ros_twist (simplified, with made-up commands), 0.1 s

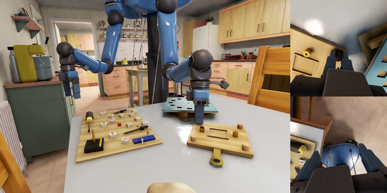R 528 -71 102, 0 0 -100, 0 -100 0, 94. L 317 510 31, -1 0 -100, -87 -50 0, 16. Base. Camera 865 724 267, -73 -64 -24, -65 76 -5

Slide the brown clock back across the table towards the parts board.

right_twist: {linear: {x: 0.000, y: 0.000, z: 0.000}, angular: {x: 0.00, y: 0.00, z: 0.00}}
right_gripper: {position: 0.094}
left_twist: {linear: {x: -0.001, y: 0.000, z: 0.000}, angular: {x: 0.03, y: -0.07, z: -0.48}}
left_gripper: {position: 0.000}
cmd_vel: {linear: {x: 0.000, y: 0.000}, angular: {z: 0.00}}
